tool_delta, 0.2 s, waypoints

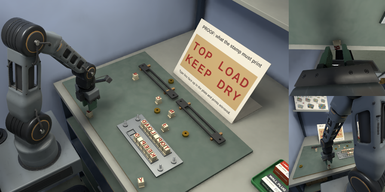R -236 990 999, 0 100 0, 70 0 -71, 30. Base. Camera 1070, 0 69 73, 100 0 0

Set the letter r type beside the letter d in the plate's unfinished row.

R501500503501499499500 B500500500
